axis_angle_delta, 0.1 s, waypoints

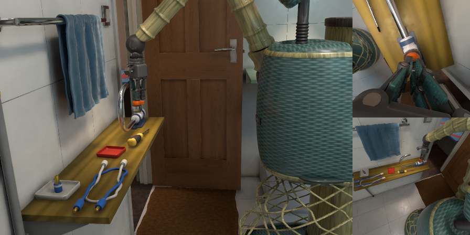R 663 -300 127, 1 -1 -100, 65 -76 1, 7. Base. Camera 573 1246 457, -5 -96 -27, -100 6 -4

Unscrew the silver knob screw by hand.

position: 1.1 -0.5 0.0; rotation: 0.00 0.01 1.00 51.6; gripper: 0.0
base: 0.0 0.0 0.0
